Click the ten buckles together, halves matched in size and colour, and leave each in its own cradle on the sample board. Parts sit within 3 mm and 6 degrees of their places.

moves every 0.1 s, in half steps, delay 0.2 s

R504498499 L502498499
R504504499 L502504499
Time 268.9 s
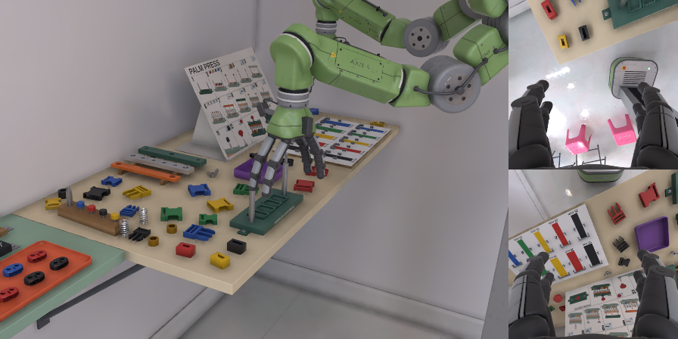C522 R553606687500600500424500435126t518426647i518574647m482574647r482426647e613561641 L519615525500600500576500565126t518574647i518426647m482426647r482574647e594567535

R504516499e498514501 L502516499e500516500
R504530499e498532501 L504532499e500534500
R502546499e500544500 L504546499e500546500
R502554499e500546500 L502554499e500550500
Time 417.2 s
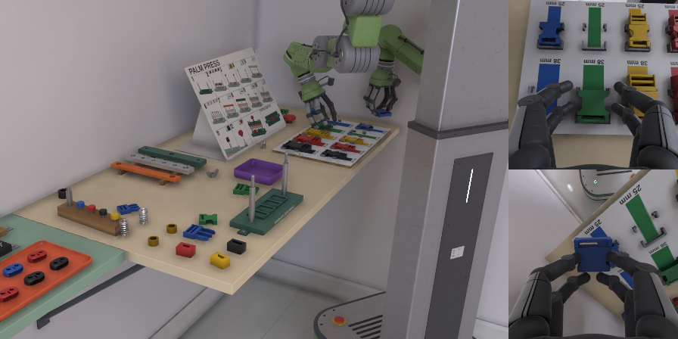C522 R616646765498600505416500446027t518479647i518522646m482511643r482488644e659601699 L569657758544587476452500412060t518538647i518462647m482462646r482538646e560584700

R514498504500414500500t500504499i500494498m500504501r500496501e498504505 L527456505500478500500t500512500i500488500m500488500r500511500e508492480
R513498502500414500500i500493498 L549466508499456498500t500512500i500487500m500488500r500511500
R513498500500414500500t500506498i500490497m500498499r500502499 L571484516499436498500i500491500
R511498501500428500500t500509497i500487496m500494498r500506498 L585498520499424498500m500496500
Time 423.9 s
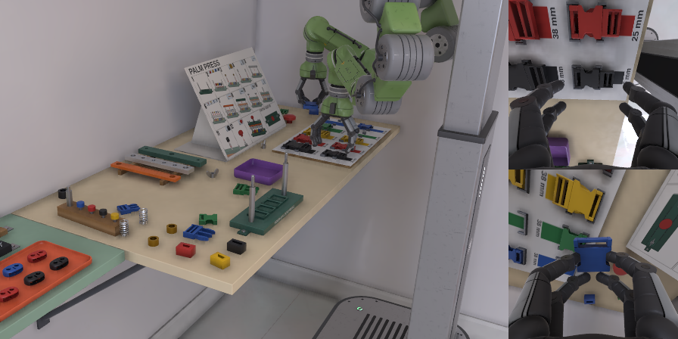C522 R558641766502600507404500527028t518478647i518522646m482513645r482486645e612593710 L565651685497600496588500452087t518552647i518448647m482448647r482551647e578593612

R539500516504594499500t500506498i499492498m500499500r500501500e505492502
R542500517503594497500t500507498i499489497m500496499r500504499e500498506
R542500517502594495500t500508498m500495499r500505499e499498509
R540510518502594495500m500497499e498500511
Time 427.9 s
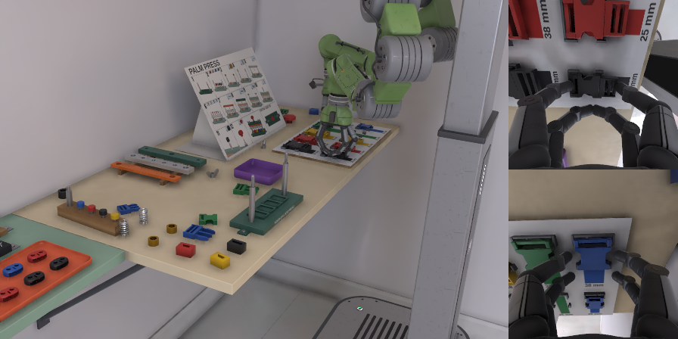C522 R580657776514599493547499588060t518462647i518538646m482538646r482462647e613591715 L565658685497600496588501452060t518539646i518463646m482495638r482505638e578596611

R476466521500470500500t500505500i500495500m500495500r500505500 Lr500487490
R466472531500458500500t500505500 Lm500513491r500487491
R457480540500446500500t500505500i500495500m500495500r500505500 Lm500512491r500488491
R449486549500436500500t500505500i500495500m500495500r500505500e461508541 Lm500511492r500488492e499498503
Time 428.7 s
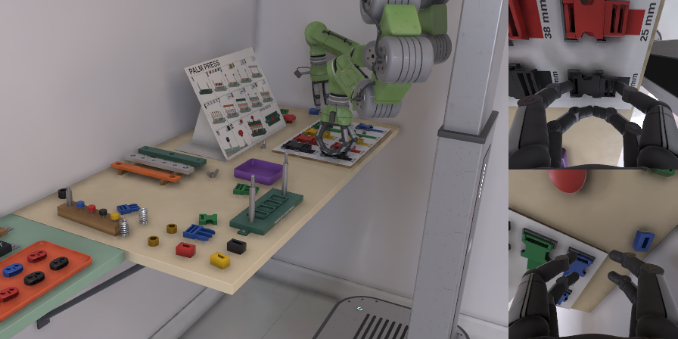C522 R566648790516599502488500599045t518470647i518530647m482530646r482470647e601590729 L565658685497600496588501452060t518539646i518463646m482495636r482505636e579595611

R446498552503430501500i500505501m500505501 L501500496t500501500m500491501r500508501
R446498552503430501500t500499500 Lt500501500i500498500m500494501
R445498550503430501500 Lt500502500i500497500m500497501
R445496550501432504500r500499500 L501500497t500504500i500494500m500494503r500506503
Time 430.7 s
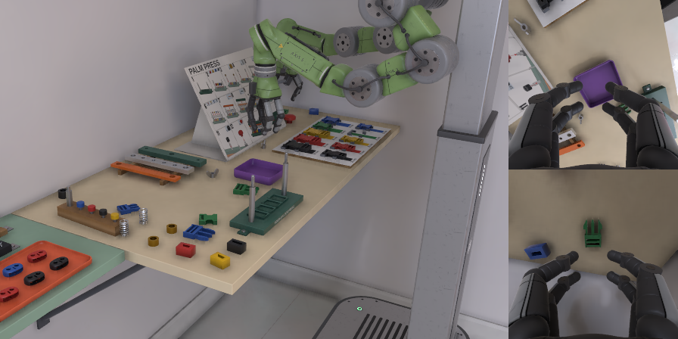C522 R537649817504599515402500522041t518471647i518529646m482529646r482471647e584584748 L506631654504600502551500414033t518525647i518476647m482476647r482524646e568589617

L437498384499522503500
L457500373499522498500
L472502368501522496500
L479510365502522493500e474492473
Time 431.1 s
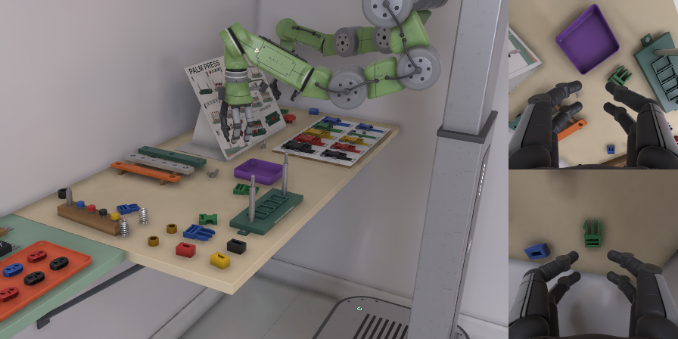C522 R537649817504599515402500522041t518471647i518529646m482529646r482471647e584584748 L490631632503600502537500407034t518525647i518475647m482475647r482525647e560590615

L482536367502522493500e473494471
Re498492501 L481568365500522494500e467512467
L481576365499524492500
Re499510498 L482562367497522492500e471516478
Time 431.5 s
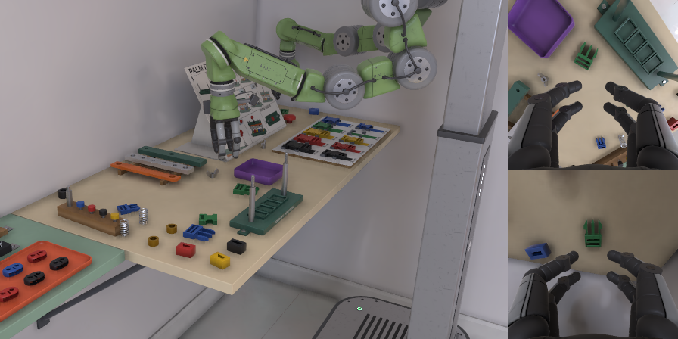C522 R537649817504599515402500522041t518471647i518529646m482529646r482471647e584583748 L485636605510599503522501402034t518525647i518475647m482475647r482525647e554590608

L486542391498518494500
L491528423499514496500
L494512458
hold
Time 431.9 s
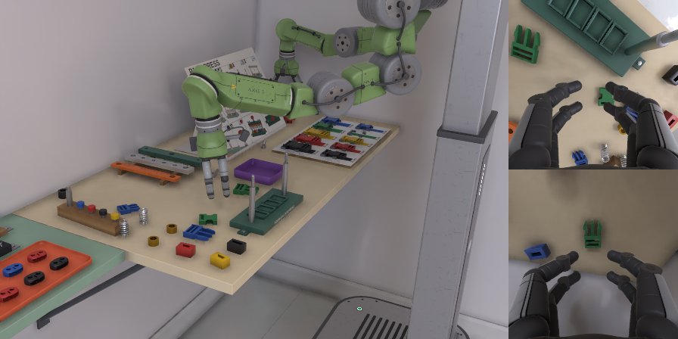C522 R537649817504599515402500522041t518471647i518529646m482529646r482471647e584584748 L482648580516599502507501400034t518525647i518475647m482475647r482525647e545591601

hold
hold
hold
hold
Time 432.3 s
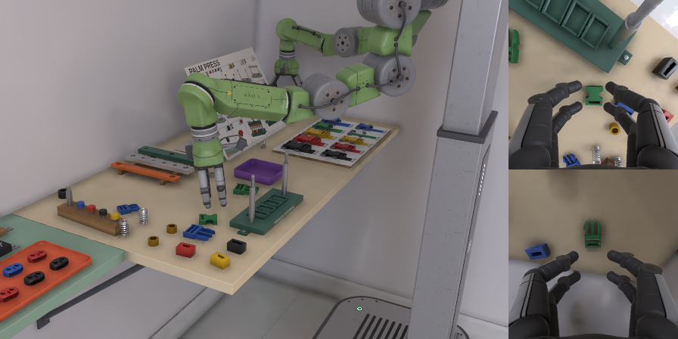C522 R537649817504599515402500522041t518471647i518529646m482529646r482471647e584584748 L481649577516599501505500400034t518525647i518475647m482475647r482525647e545592600

hold
L500500500
hold
hold
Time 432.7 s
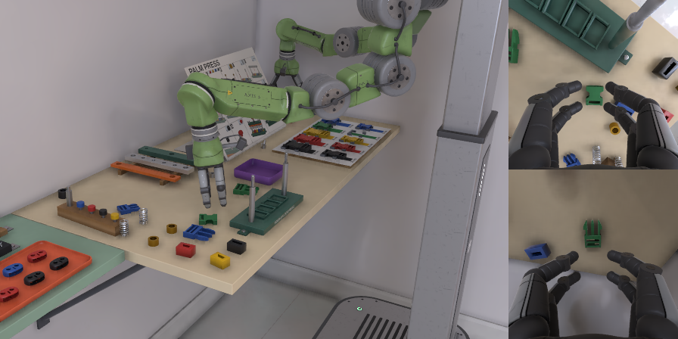C522 R537649817504599515402500522041t518471647i518529646m482529646r482471647e584584748 L481649577516599501505500400034t518525647i518475647m482475647r482525647e545592600

hold
R502524499 L505522496
R504546499 L509546495500502500500
R503552497 L509550495
R502538499t500503500i500498500m500498500r500503500 L505540496t500497500i500503500m500503500r500497500
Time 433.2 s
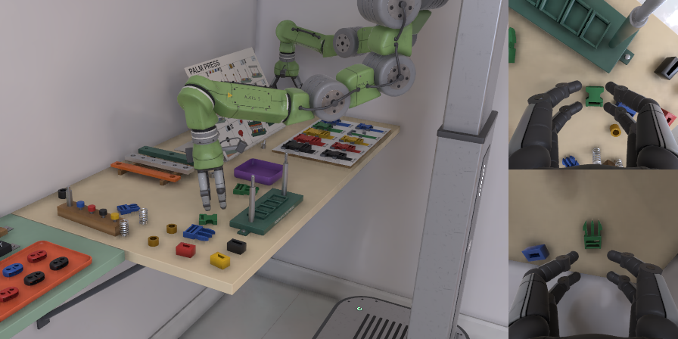C522 R537654817504599515402501522041t518471647i518529646m482529646r482471647e584585748 L482654577516599501505500400034t518525647i518475647m482475647r482525647e545594600

R501526497t500508500i500492500m500493500r500509500 L501526497t500495500i500505500m500505500r500495500
R502514499t500502500i500499500m500499500r500502500 L502514499t500495500i500505500m500505500
Rt500509498i500487497m500487497r500513496 L502504499t500495500i500505500m500505500r500495500
Rt500502500i500499500m500499500r500503500 Lt500495500i500505500m500505500r500495500
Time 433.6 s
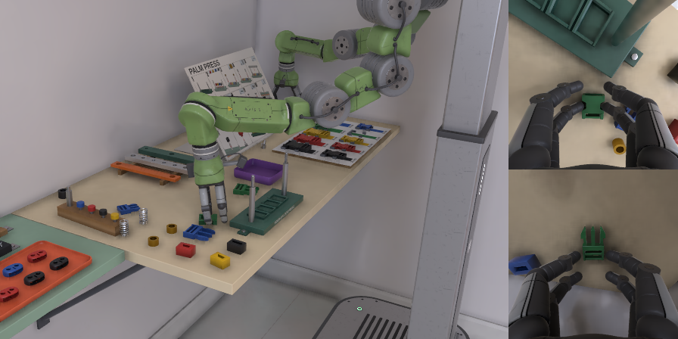C522 R537660817504599515402500522032t518477647i518524646m482525646r482476647e584587749 L482660576516599501504500400026t518521647i518479647m482479647r482521647e545597600

Rt500504501i500497501m500497501r500504501 Lt500496498i500506498m500506498r500494498
R502496499t500498501i500502501m500499502 L502498499t500489496i500516494m500516494r500484494
R501486497t500498500m500497501 L502488499t500484493i500523489m500524489r500476489
R502472495t500512495i500483494m500485494r500516493 L503472503500498500500t500488495i500518492m500522490r500478490
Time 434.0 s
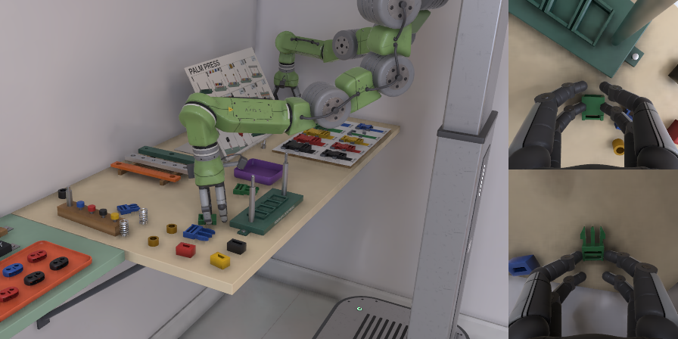C522 R537660817504599515402500522029t518478647i518523647m482521647r482481647e584587749 L482660576516599501504500400010t518514645i518487645m482483646r482517646e545597600

R499458479501506502500t500524491i500469487m500473487r500529486e501494497 L505458520500492500500t500508504i500489505m500499501r500500501e504504507
R500450456500512500500t500524490i500468485m500472485r500530484e508508468 L510452541500486500500r500501502
R496438425500520500500t500492504i500510505m500511505r500487505 L515458569500476500500m500499502
R498454437500518500500 L513474557502480499500m500501501
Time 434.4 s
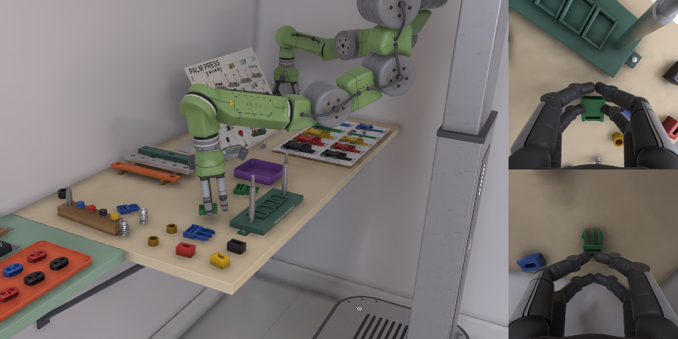C522 R537652813504599515403500526000t518493642i518504640m482507641r482496641e585587745 L483653580515599501510500400008t518513646i518489645m482483646r482517647e547597602

Ri500514506 L507492527r500498500
Rt500496501
Lm500502499
L500500500500500500500m500503499r500498499
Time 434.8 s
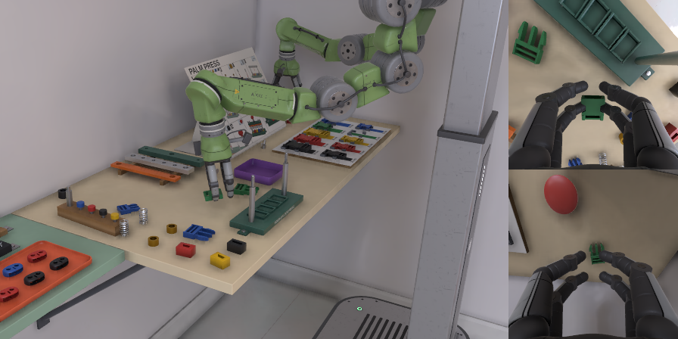C522 R536647805505599515406499533020t518482647i518518646m482518646r482483646e586589739 L484650588515599503518500402015t518516647i518484647m482482648r482517648e549594604

Lr500497499
Lm500503499
Lr500497499
hold
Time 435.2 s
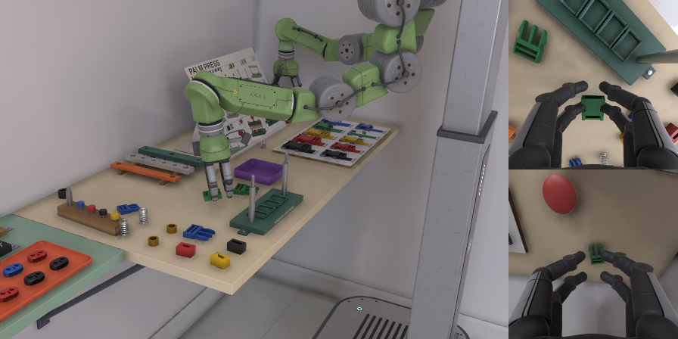C522 R536647805505599515406500533021t518481646i518518647m482518646r482482646e586589740 L484650588515599503518500402015t518516647i518484647m482483647r482517647e549594604

Lm500504498r500496498
R502500506500498500500t500496500i500505500m500504500r500495500
R505504528500492500500t500490500i500510500m500510500r500490500
R508506548500488500500i500510500m500510500r500490500
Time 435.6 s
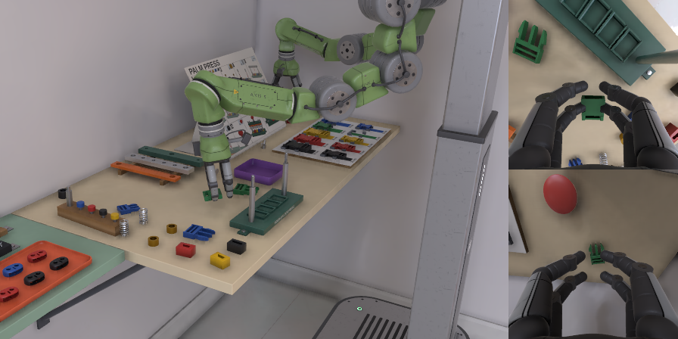C522 R536647806505599515406500533022t518481646i518519647m482519646r482481646e586588740 L484650588515599503518500402015t518516647i518484647m482483647r482517647e549594604

R509508556500486500500t500494500
R509506552501486502500 Lm500504499r500496499
R506502530
Lm500505499r500495499
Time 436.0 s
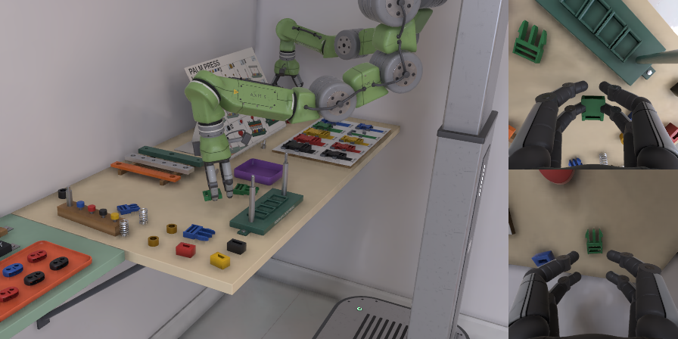C522 R538649816504599515403500524041t518471647i518529647m482529647r482472646e585585747 L484650588515599503518500402015t518516647i518484647m482483647r482517647e549594604

hold
R501498497502500499500 Lm500505498r500495498
R501498497
hold
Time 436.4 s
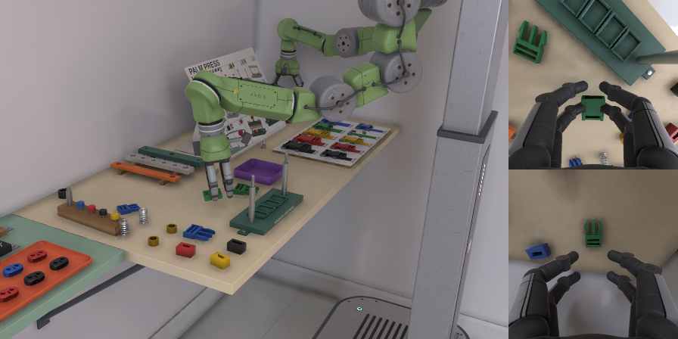C522 R538649817503599515403500523042t518471647i518529647m482529647r482471646e585585748 L484650588515599503518500402015t518516647i518484647m482483647r482517647e550594604

R502506499 L502494506m500505498r500495498
R500528500 L508482523
R499548498 L516470547500498500500m500506499
R501548497500498500500 L526458582500496500500r500494499
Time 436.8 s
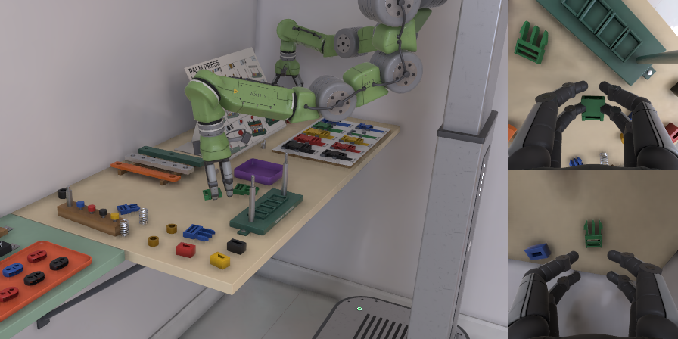C522 R538651818504599516403500523042t518471647i518529647m482529647r482471646e584585748 L485648590515599503518500402015t518516647i518484647m482483646r482517646e550593605

R502536499t500504500i500496500m500496500r500503500 L532456607502494499500
R502522499t500509500i500490500m500491500r500509500 L536472617m500506498
R502512499t500504499i500493499m500493499r500506499 L536488617502496499500
Rt500501500i500499500m500499500r500500501 L536498617502494499500e527498523
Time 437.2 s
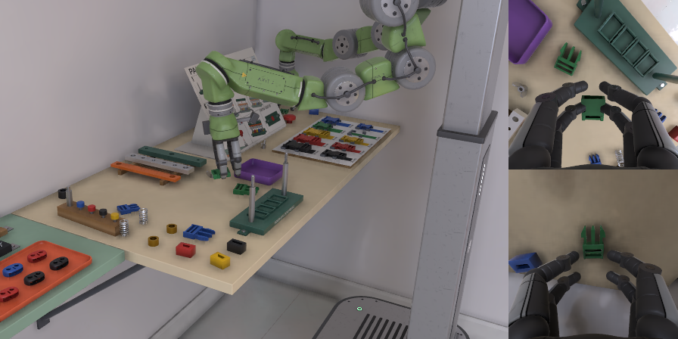C522 R538660818504599515402500522034t518475647i518525647m482526647r482474646e584586749 L490641610514599503521500402015t518516647i518484647m482483647r482517647e558588611

Rt500500501i500500501m500497500r500503500 L536500617501494497500r500493498e520506521
Rt500499500i500501500m500496500r500504500 L536502617501494497500e513504519
R501496497m500496500r500505500e498496501 L536500617r500493497e506506519
R501484497t500512496i500484495m500486495r500515495 L538500618504496499500e505506520
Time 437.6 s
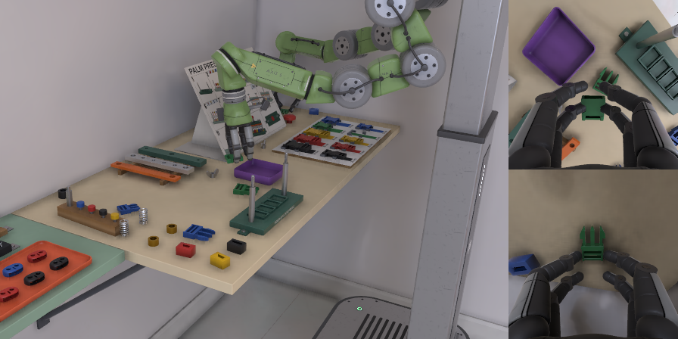C522 R538660818503599516402500522030t518476647i518523647m482521646r482478646e584587748 L498641634515599503525499403015t518516647i518484647m482484647r482517647e563589615

R502468493500504500500t500524491i500468486m500472486r500529486 L542498617504494499500e503504520
R504454473500512500500t500527489i500464482m500469483r500531483e506508481 L547498613502494499500
R507446445500524500500t500519492i500473488m500488494r500512494 L552500609502494499500m500507497
R511434409500540500500t500512496i500482494m500499500r500501500 L558500607504492499500
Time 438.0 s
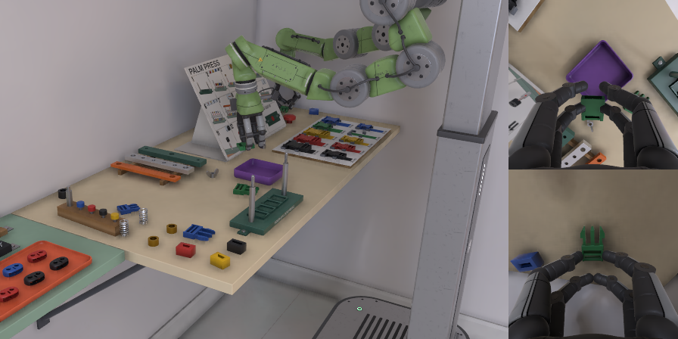C522 R538655816504599515403500526025t518480646i518520646m482505640r482495640e585587746 L506640658515599503528499404015t518516647i518484647m482483647r482516646e564589619

R512426386500554500500i500481493m500498500r500502500 L562498606504492499500
R514446375497560499500t500513495m500497499r500503499 L563498603502494499500r500493498
R514470375497560499500t500514495i500480492m500495498r500505498 L563504605502494499500
R514490375497560499500i500479492 L563522605502492499500m500507498
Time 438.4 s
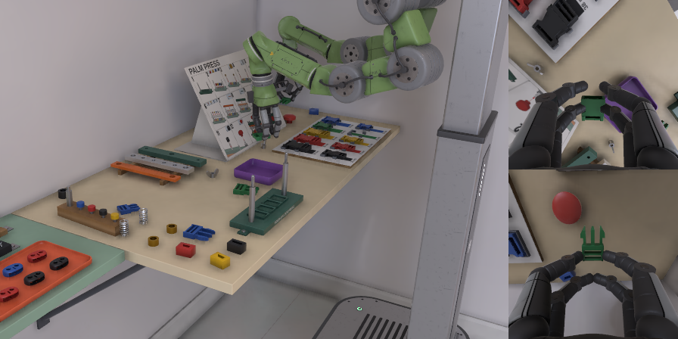C522 R540642794508599514418498557025t518479646i518521646m482506641r482494642e590590732 L518641680515599504533499406015t518516647i518484647m482484646r482516646e565588625

R515498377497560499500t500518493i500473489m500490495r500510495 L559536598
R514502375497560497500t500521491i500470486m500486493r500514493 L547534577504496501500
R514506375496560499500t500523490i500468485m500484492r500516492 L531522548504496501500
R514522373496562499500r500515492 L516512522m500508498
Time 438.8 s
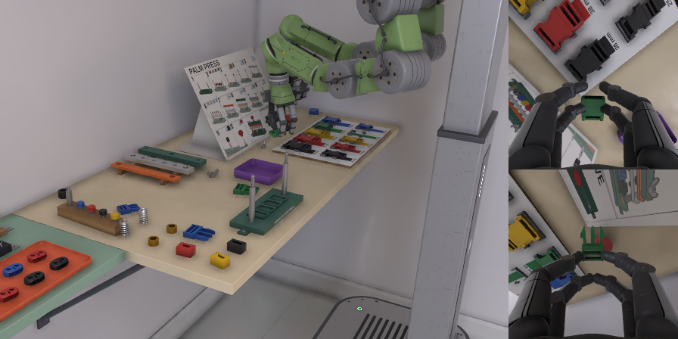C522 R543641769513599510448498585025t518479646i518520646m482506641r482494641e597590718 L530646700515599505536499407015t518516647i518484647m482483646r482516647e564589633

R514536381497558499500t500523491m500486493
R511536408497544499500t500522491i500469486r500514493 Lr500492498
R507524440497528499500
R503512472497514499500t500521492i500471488m500488494r500512494
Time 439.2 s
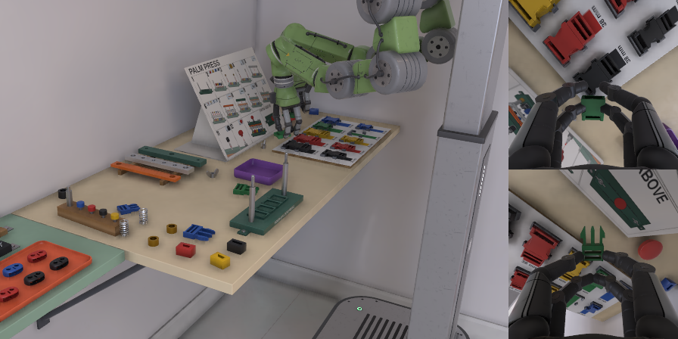C522 R545647745515599504484499599025t518480646i518520646m482505641r482495641e604589709 L532648703514599506537500407015t518516647i518484647m482484647r482517647e564589634

Rt500514495i500479493m500496499r500504498 Lr500492497
R501500497t500509497i500486496m500502501r500498501 Lm500508497
Rm500502501
Rm500502501
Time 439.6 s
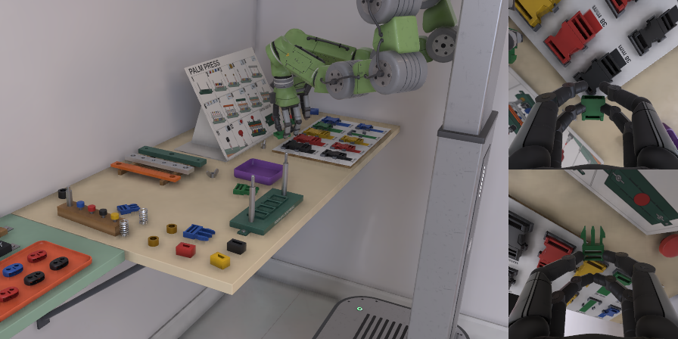C522 R545648742516599502490500600025t518480646i518521647m482506642r482493642e605588708 L532648703515599506538500407015t518516647i518484647m482484647r482516647e564589634

Rt500509497
L503498497
hold
L501498497
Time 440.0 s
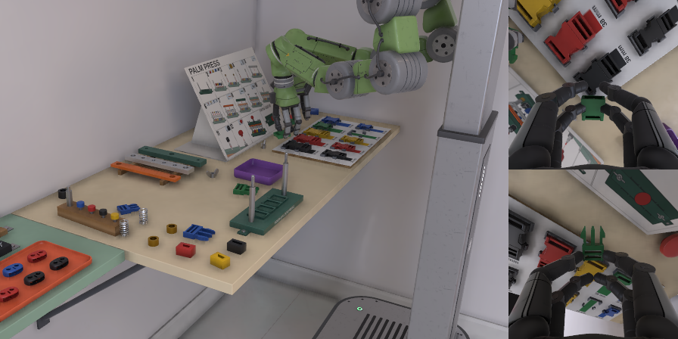C522 R545648742516599502490500599026t518479646i518521647m482508643r482492643e605588708 L532648703514599506538500407015t518516647i518484647m482484647r482516647e564589634

L501498497
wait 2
B499500496
Lr500491497 B498500485
B496499471
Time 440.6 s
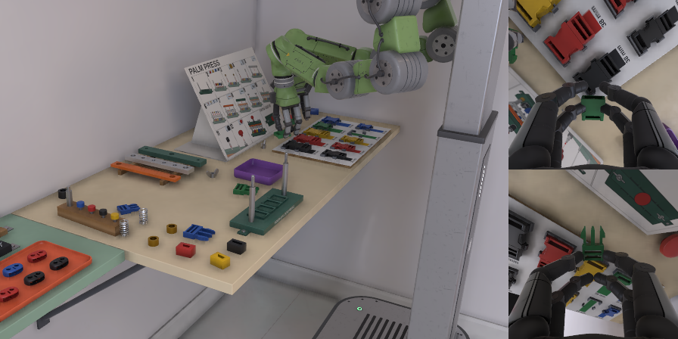C522 R546648742516599501490500600026t518479646i518521647m482508643r482492643e605588708 L532648703515599506537500407015t518516647i518484647m482484647r482516647e564589634

B494499458
B492499446
B491499436
B491498429
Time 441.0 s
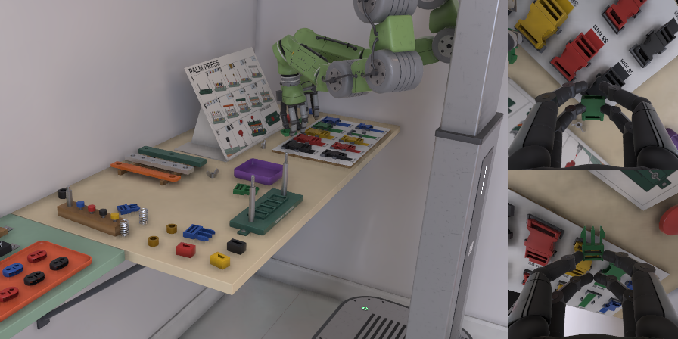C522 R559648749516599500501500600026t518479646i518521647m482508643r482492643e615588708 L541648712515599504527500404015t518516647i518484647m482484647r482516647e566589639

B490498424
B489499421
Lm500509497 B489499422
Lr500491496 B490499426
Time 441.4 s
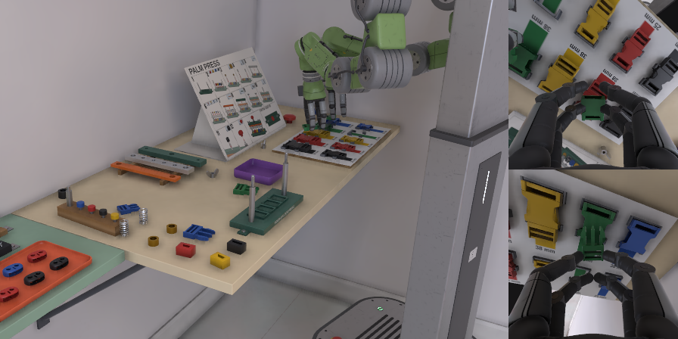C522 R587648758515599496523500597026t518479646i518521647m482508643r482492643e632588706 L562648725516599501505500400015t518516647i518484647m482484647r482516647e569589650

B491498432
Lm500509496 B492498440
B493499450
B494500462
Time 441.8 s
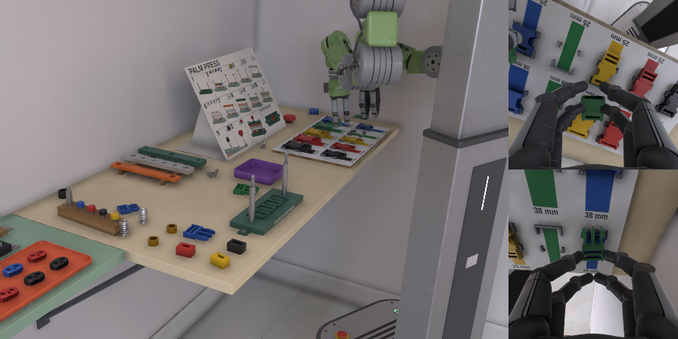C522 R613648761514599493542500591026t518479646i518521647m482508643r482492643e648588701 L582648734515599498485500401015t518516647i518484647m482484647r482516646e575589658

Lr500491497 B496500476
B499499489
Lm500509497
hold
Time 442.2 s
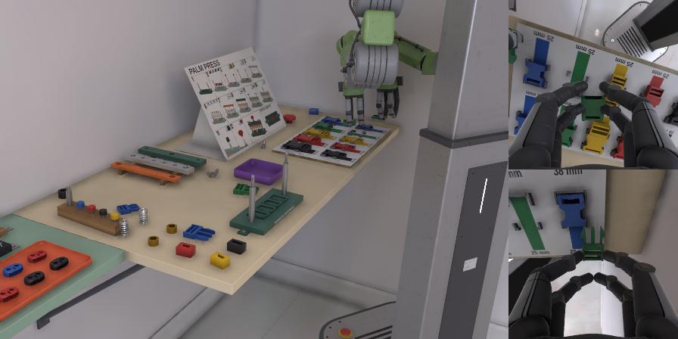C522 R624648760514599492549500587026t518479646i518521647m482508643r482492643e653588698 L591648736515599497477500403015t518516647i518484647m482484646r482516646e577589661

hold
hold
hold
Lr500491498
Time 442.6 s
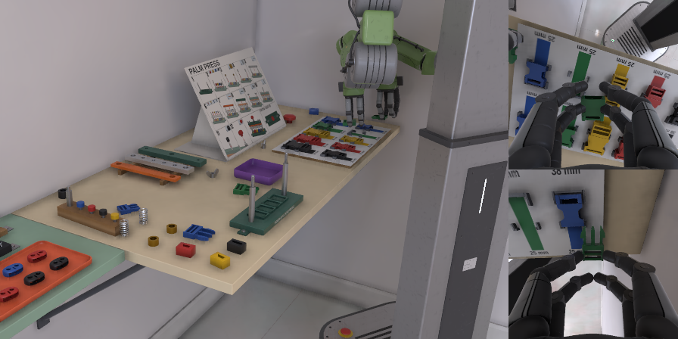C522 R624648761514599492549500587026t518479646i518521647m482508643r482492643e653588698 L591648736515599497477500403015t518516647i518484647m482484646r482516646e577589661

Lm500509498
hold
hold
hold
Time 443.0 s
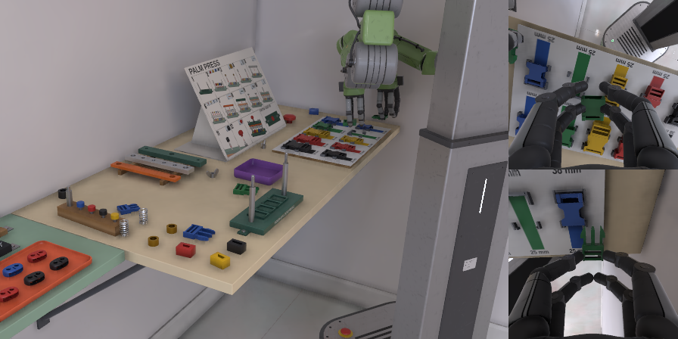C522 R624648760514599492549500587026t518479646i518521647m482508643r482492643e653588698 L591648736515599497477500403015t518516647i518484647m482484647r482516647e577589661

R521498487 L518508509500514500500
R542496475e523510469 L534516520500530500500m500509497e506500517
R555498469 L543520526500538500500
R552498472t500511497i500483494m500498499r500502499 L539520522500534500500r500490497
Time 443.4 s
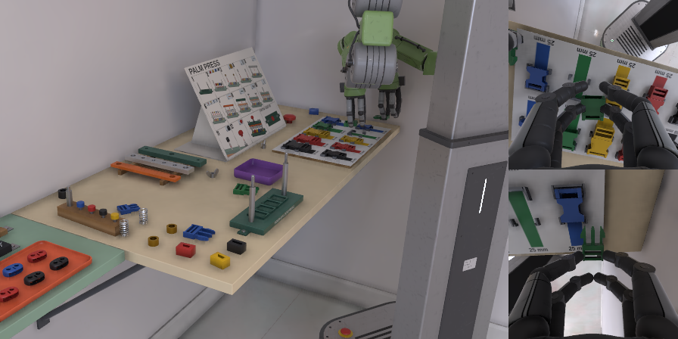C522 R628648758514599492549500587026t518479646i518521647m482508643r482492643e656589695 L594650738515599495468500405015t518516647i518484647m482484647r482516647e579589664

R532498483t500513496i500480493m500495498r500504498 L524512515502522499500
R512500492t500515495i500478491m500493496r500506497e504508494 L508504504m500509496r500490496e502500506
Rt500509497i500486495m500501500r500498501
Ri500487496m500503501
